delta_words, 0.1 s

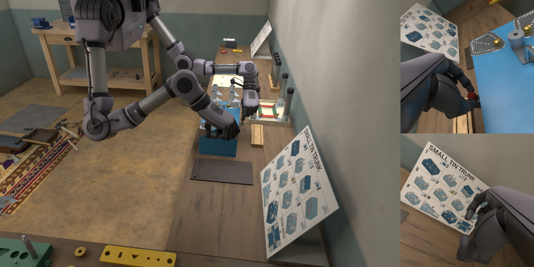R 71 501 726, 5 100 -1, 97 -5 -22, 15, tips 15 25 109, 23 67 110, 5 43 74, -11 40 66, -27 38 59. L 218 683 1188, -11 99 0, -9 -1 100, 3, tips 14 -34 124, 21 -59 125, 5 -45 63, -12 -43 56, -28 -40 51. Base. Camera 1623, 0 55 84, 100 0 0

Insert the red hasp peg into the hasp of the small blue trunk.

R right 0t500500500i500500500m500500500r500500500l500500500 L down 5 close 2t504489497i499511496m500500500r500501500l500500500 B500500500
